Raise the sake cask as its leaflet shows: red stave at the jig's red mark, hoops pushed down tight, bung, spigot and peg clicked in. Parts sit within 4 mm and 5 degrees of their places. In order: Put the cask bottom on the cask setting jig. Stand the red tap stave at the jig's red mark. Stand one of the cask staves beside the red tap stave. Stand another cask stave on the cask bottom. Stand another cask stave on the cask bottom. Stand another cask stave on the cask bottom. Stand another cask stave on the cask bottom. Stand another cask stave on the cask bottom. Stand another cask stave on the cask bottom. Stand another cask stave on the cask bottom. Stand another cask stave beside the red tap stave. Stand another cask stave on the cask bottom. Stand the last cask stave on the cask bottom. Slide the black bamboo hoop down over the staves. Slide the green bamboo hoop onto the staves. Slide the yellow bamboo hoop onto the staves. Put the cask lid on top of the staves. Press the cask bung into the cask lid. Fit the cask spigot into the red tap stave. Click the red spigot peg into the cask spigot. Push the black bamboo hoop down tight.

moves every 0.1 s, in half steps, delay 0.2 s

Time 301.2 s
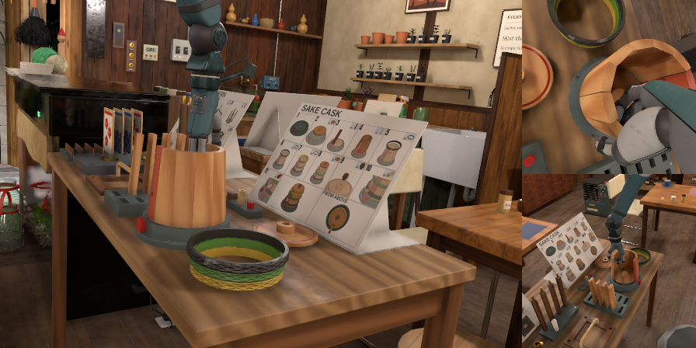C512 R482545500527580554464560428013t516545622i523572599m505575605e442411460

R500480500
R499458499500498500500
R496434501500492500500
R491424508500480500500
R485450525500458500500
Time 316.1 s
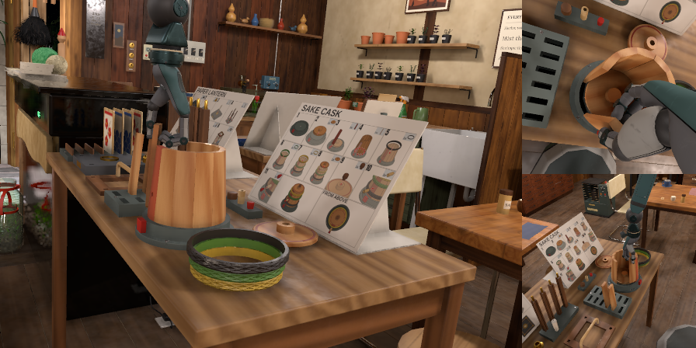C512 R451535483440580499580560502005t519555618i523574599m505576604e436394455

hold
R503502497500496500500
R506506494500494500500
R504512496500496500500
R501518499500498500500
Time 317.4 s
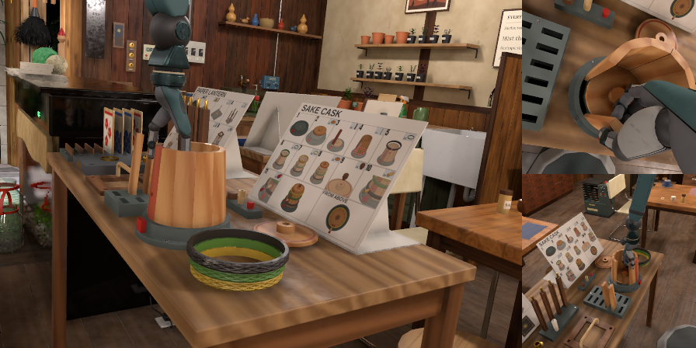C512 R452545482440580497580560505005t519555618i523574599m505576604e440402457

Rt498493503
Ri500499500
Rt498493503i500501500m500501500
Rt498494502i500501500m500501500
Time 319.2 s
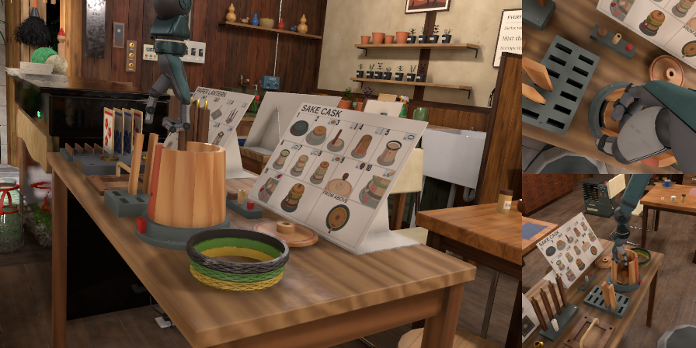C512 R447530500442580484577560521013t517547622i523574599m505576604e430394460

R471510614500470500500
R480532580500480500500
R491552542500490500500
R497558514
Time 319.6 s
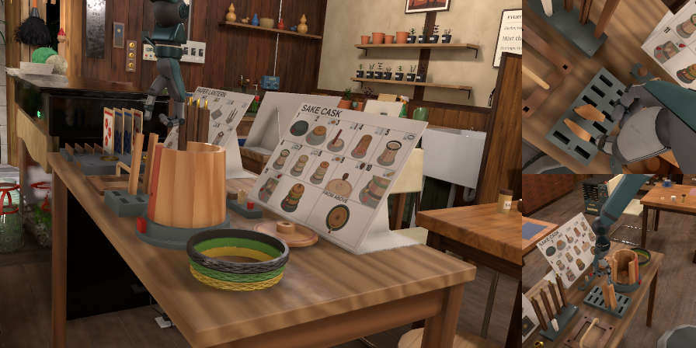C512 R441532525447580470570561539013t517547622i523574599m505576604e423406472

R497556500
R490544493501498499500
R485530490
R489514491
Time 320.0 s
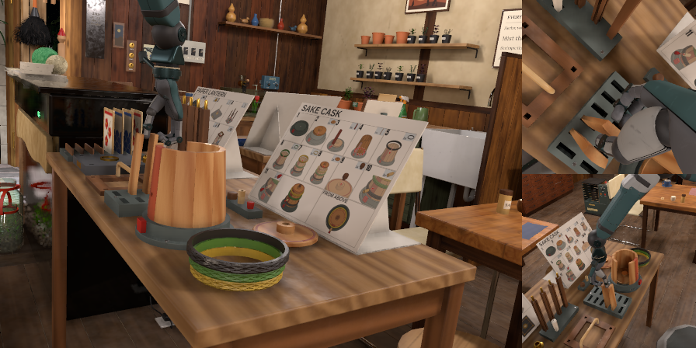C512 R440544528448579468568561540013t517547622i523574599m505576604e423418477

R496504496
hold
hold
Rt501507497
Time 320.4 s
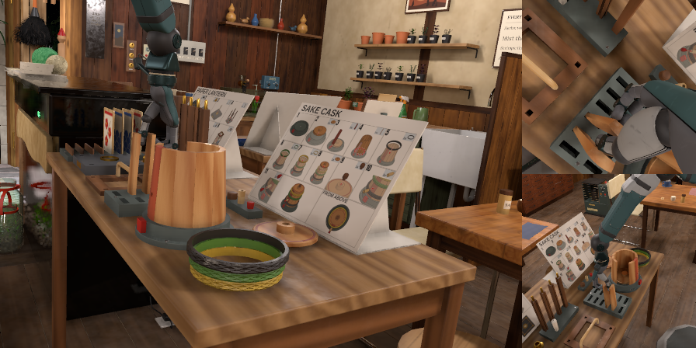C512 R438547527448580468568560541013t517547622i523574599m505576604e423420477

hold
Rt501507497
Rt502507496
Rt502507496
Rt502507496
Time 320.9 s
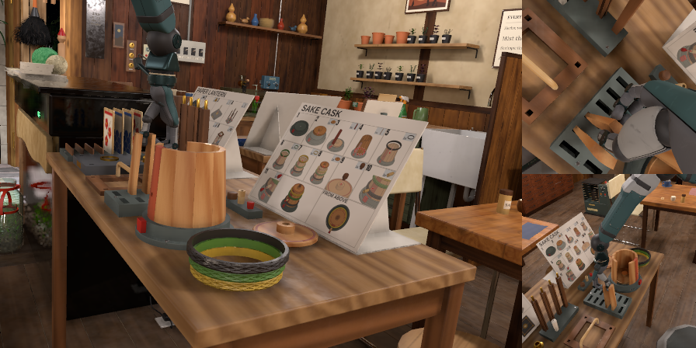C512 R438547527448580468568560541007t518553619i523574599m505576604e423420477

Rt501507496
hold
Ri500499500m500499500
hold
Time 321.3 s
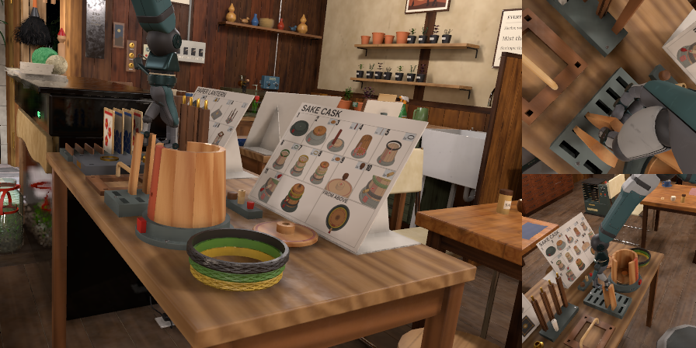C512 R438547527448580468568560541005t519556618i523574598m505577604e423420477

Rt502506496
hold
R499498499
R499482499
R501464499500502500500
R509444492500512500500
R517434480500524500500
R529444467500544500500
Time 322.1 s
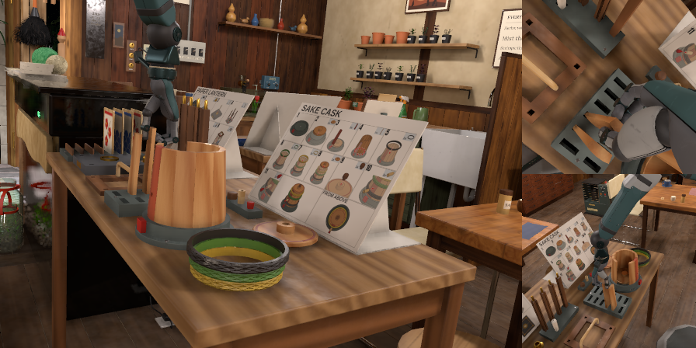C512 R438542527448580469569560540005t519556617i523574598m505577604e422416477

R535464452500560500500
R532480435500566500500
R525492423500566500500
R520498417500566500500
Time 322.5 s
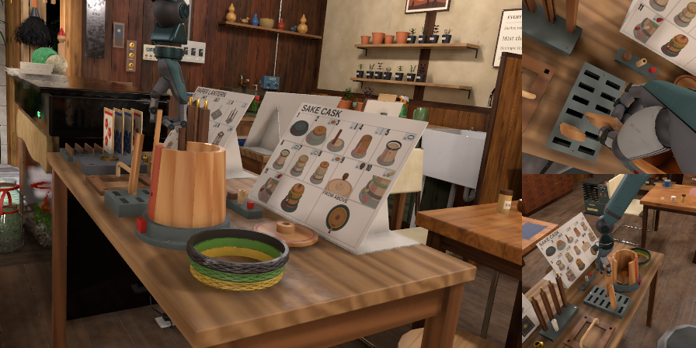C512 R444531519441580490579560513005t519556617i523574598m505577604e424404470

R518500415500564500500
R522510423499554501500
R527518433499542501500
R525522451500526500500
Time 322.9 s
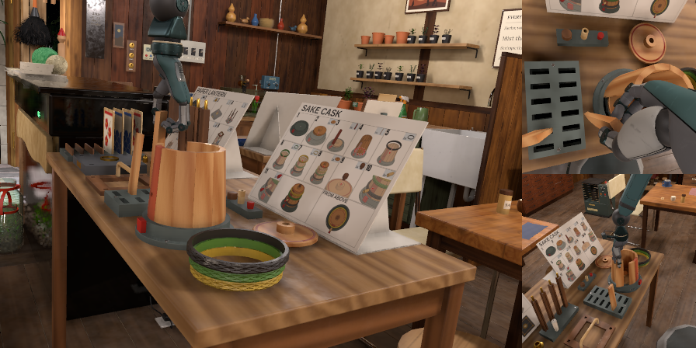C512 R449531501444580522575560471005t519556617i523574598m505577604e430395460

R517518469500512500500
R509510486
hold
R501500499500500500500
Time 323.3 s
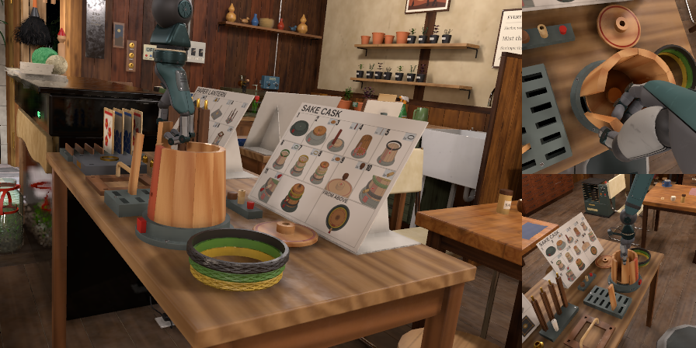C512 R453535493447580529570560462005t519556617i523574598m505577604e434396458

hold
R500500500
hold
hold
hold
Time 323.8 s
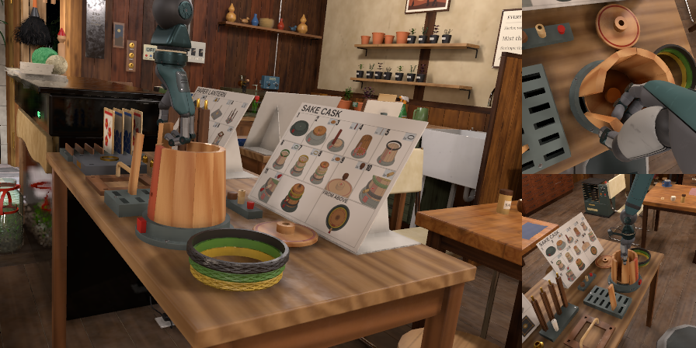C512 R454535493447580529570560462005t519556617i523574598m505577604e434396457

hold
R500504497499496501500
R500508494499492501500
R500514494499494501500
R500518497
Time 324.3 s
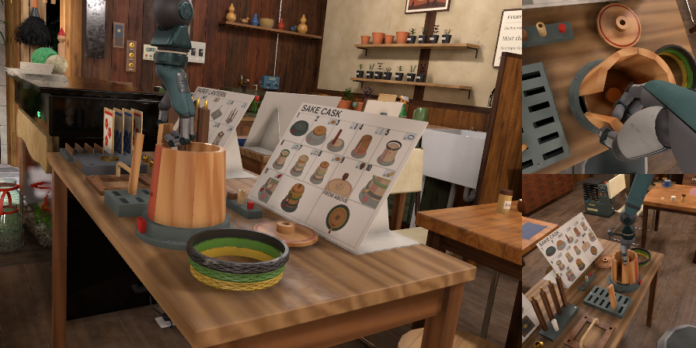C512 R453536493446580527571560463005t519556617i523574598m505577604e434396458

R497522500
R497526500
R500530500
R504530499
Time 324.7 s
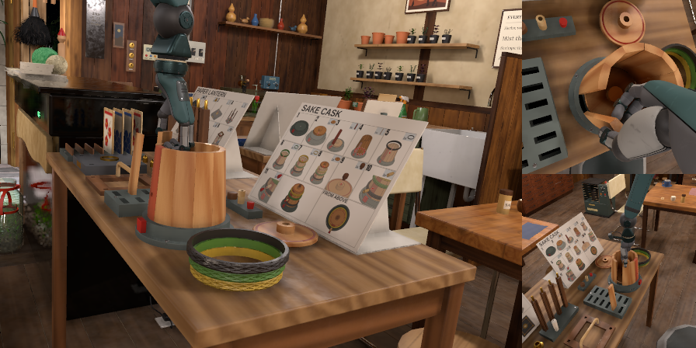C512 R453540492445580526571560464005t519556617i523574598m505577604e436399459

R504520499
hold
hold
hold
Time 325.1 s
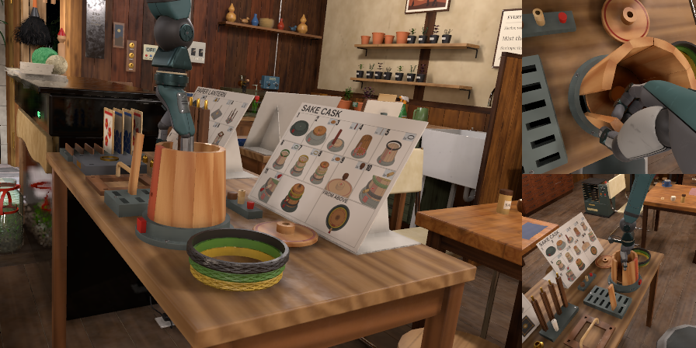C512 R454545492445580526571560464005t520556617i523574598m505577604e438404460

Rt498493503
Rt497493503
Rt497493503m500501500
Rt498495502i500501500m500501500
Rt500498501
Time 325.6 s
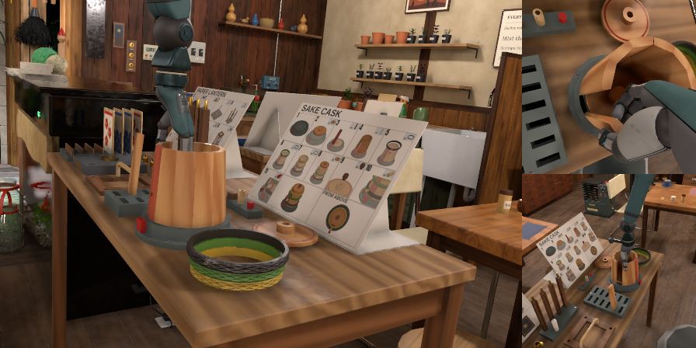C512 R454545492445580526571560464008t518552619i523574599m505576604e438404461

Rt500500501
Rt500501500
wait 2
R500484500
R500462500
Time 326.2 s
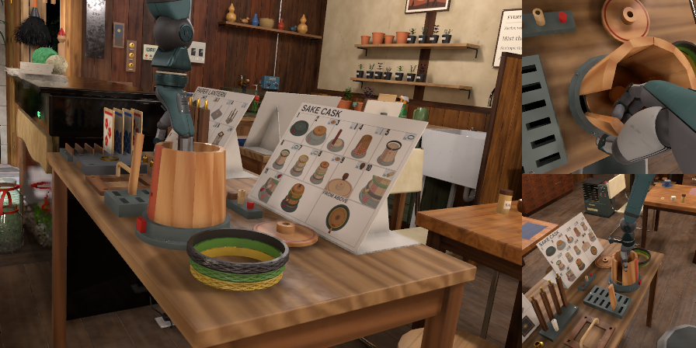C512 R454545492445580526571560464012t517549621i523575599m505577604e438404461

R499438501500498500500
R494426508500490500500
R478446535499468501500
R459476562499446501500
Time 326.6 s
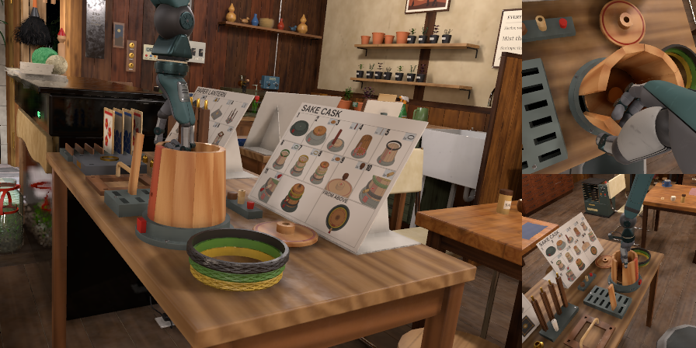C512 R454535493445580526572560465012t517549621i523575599m505577604e434395457

R451496576499436501500
R449500577499436501500
R452500574499436501500
R452500574500436503500
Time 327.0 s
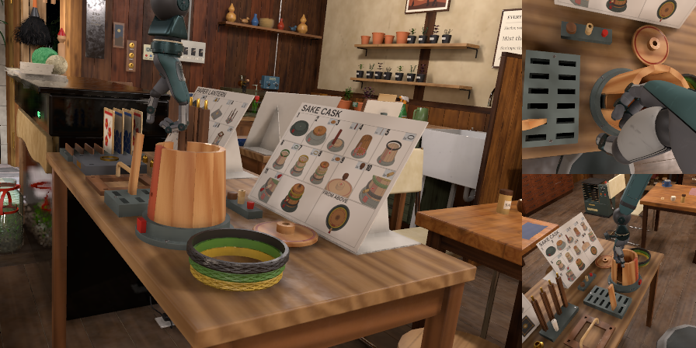C512 R446530503439579505579561490012t517549621i523575599m505577604e428395462

R454508573500438503500
R459518567501446501500
R475534541501466501500
R490548515500486500500
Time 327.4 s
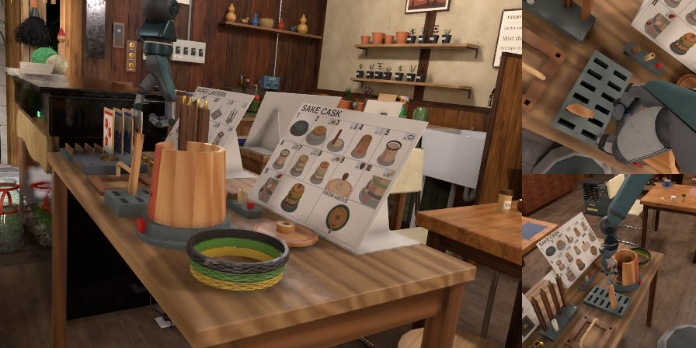C512 R434531520444578472572562531012t517549621i523575599m505577604e420405473

R499554501
R499550499501500499500
R493538496
R487528490501498499500
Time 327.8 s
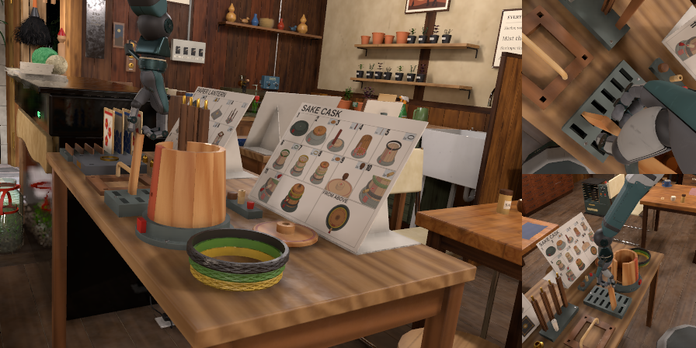C512 R432540524447578466567563539012t517549621i523575599m505577604e420412476

R490514493
R497504497500500500500
hold
hold
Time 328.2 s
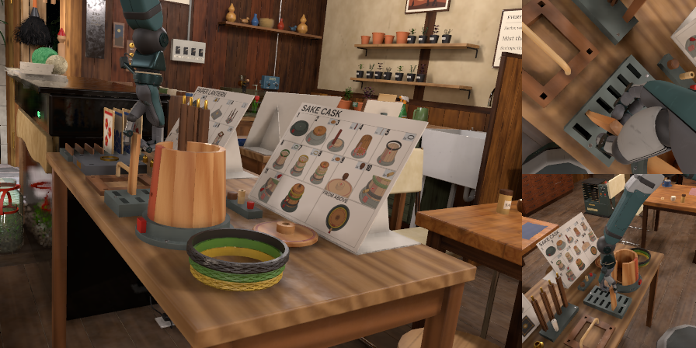C512 R430547522448578466567562540012t517549621i523575599m505577604e419416478

hold
hold
hold
R501498499
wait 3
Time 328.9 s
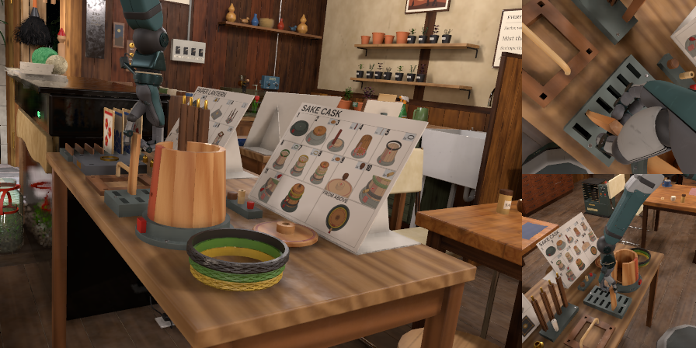C512 R431546522448578466567562540012t517549621i523575599m505577604e419416478

Rt502507497
hold
Rt502507496
Rt501507496
Rt501507496
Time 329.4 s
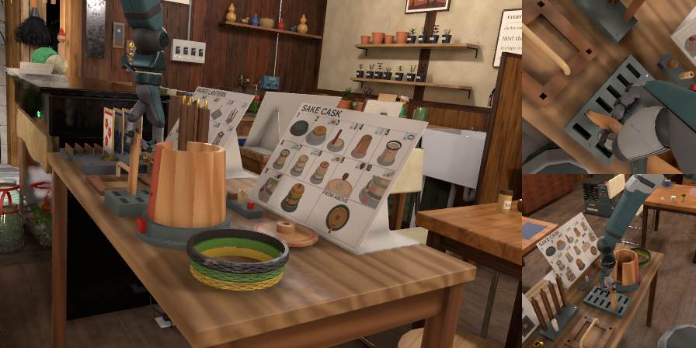C512 R431546522448578466567562540007t518554619i523575599m505577604e419416478

Rt501507496
hold
Ri500499500m500499500
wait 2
R499482499
R500464497500502500500
R506444492500512500500
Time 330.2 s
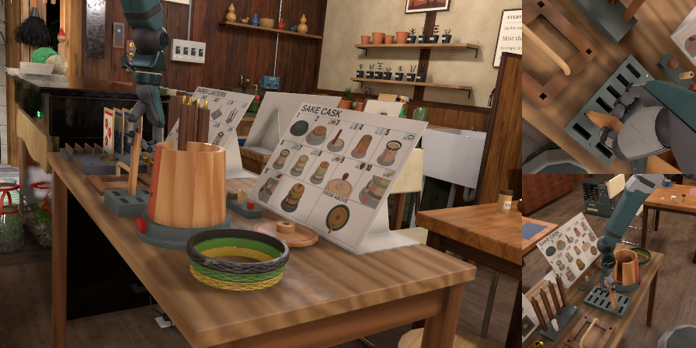C512 R431546522448578466567562540005t519556617i523575598m505578604e419416478

R514434483500524500500
R527446471499542499500
R537464461499558499500
R540480464499564499500
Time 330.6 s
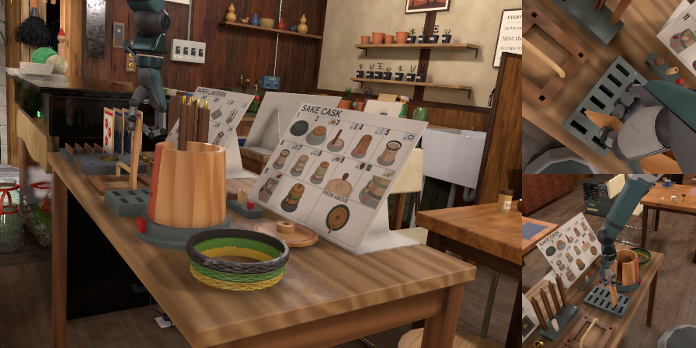C512 R432534520444579474572562531005t519556617i523575598m505578604e420404472

R539490468499566499500
R539498474499566499500
R537500478499566499500
R537500478500566497500
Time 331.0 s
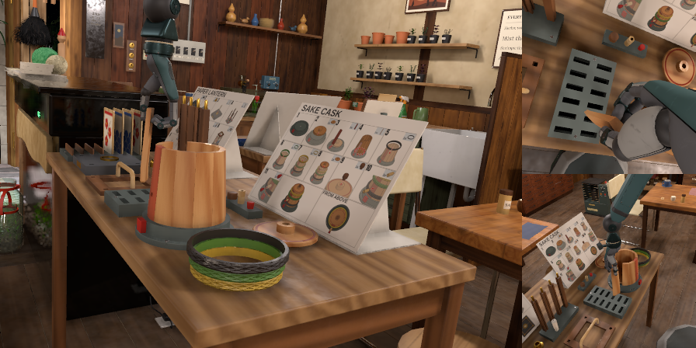C512 R440530514439579499579561497005t519556617i523575598m505578604e424399467

R539500477500566497500
R539502477500566497500
R539502477501564499500
R537508472500558500500
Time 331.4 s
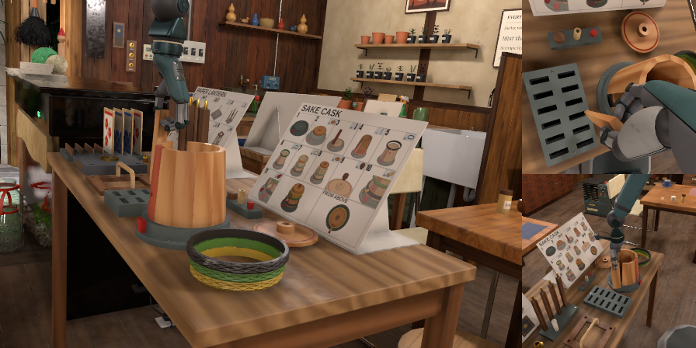C512 R449530510447580528569560459005t519556617i523575598m505578604e427397464

R536514468500548500500
R527520471500530500500
R519520476500514500500
R509514486500506500500
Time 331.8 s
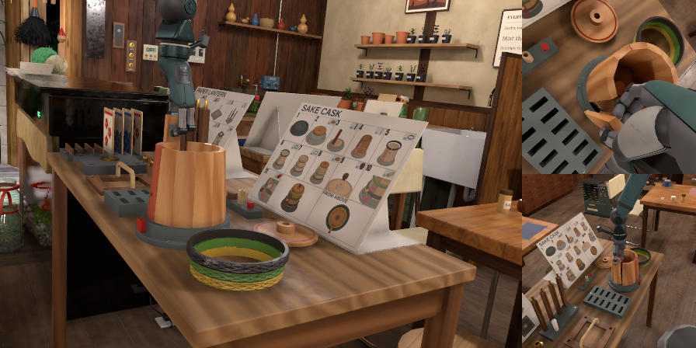C512 R457532505464580548546560434005t519556617i523575598m505578604e432397461

hold
hold
hold
R501502499500496500500
